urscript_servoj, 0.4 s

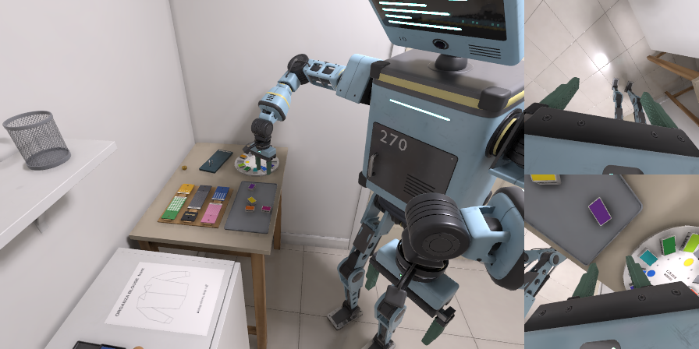R joints 29 93 -59 109 80 -54 4, 260 -525 66, -1 1 -100, 27 -96 -1, 50. L joints 107 48 -98 97 -83 89 -132, 471 274 287, 0 0 -100, 0 -100 0, 110. Torso joints 519. Base. Camera 819 390 786, -42 -70 -57, -85 53 -3
servoj([0.4990, 1.6229, -1.0240, 1.9053, 1.3932, -0.9512, 0.0772]) # right
rq_move(138) # right
servoj([1.8698, 0.8452, -1.7120, 1.6894, -1.4554, 1.5498, -2.3059]) # left
rq_move(0) # left
set_torso([0.519])
set_base([0.000, 0.000, 0.0000])

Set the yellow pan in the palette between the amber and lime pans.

servoj([0.6582, 1.3456, -0.9762, 1.8350, 1.2621, -1.2281, 0.3158]) # right
servoj([1.8639, 0.8431, -1.7144, 1.6844, -1.4554, 1.5468, -2.3090]) # left
set_torso([0.520])
set_base([0.000, 0.000, -0.0002])
